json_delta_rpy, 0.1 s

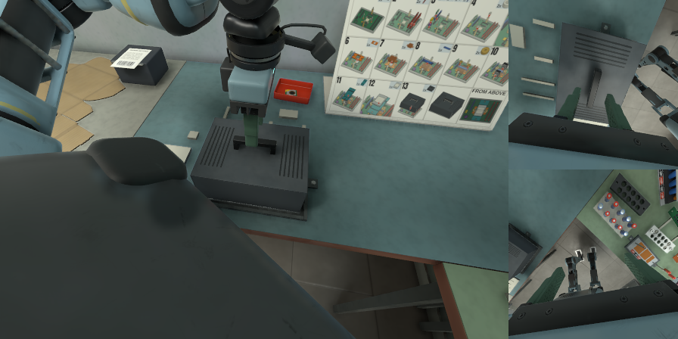R 387 -192 316, 0 0 -100, 0 -100 0, 110. L 399 239 142, 0 1 -100, -84 -55 0, 45. Base. Head 43 54. Camera 198 50 399, 43 40 -81, 69 -73 0

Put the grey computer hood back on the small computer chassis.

{"left": {"position": {"x": -4.3, "y": 13.6, "z": 11.5}}}
